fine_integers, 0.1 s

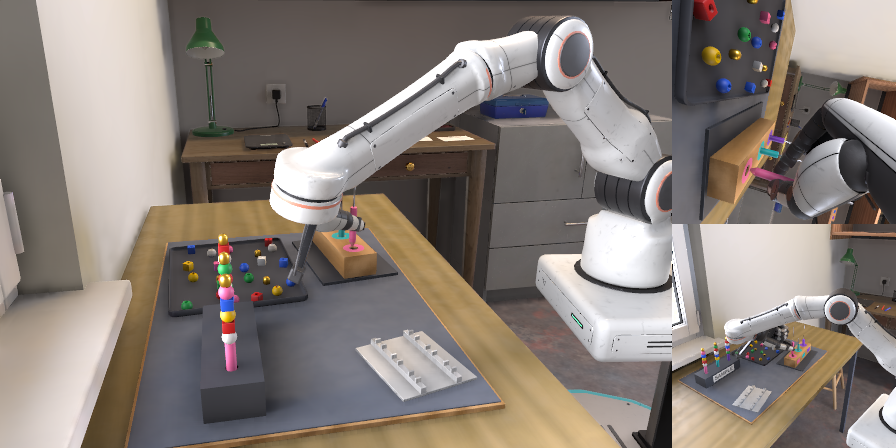R 583 56 107, -62 -62 -47, 69 -72 5, 0, tips 22 51 176, 23 79 178, 9 64 89, -14 61 79, -31 60 72. Base. Camera 623 981 427, -2 -94 -33, -100 2 0
58320,5558,10714,22285,8540,-13074,0,2188,5099,17620,2290,7863,17802,908,6409,8943,-1402,6132,7945,-3112,5974,7242,0,0,0

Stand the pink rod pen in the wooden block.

58308,5451,9920,22295,8547,-13077,13,2413,6098,17319,2490,7047,17524,901,6405,8924,-1422,6172,7913,-3053,5971,7243,-11,-2,1
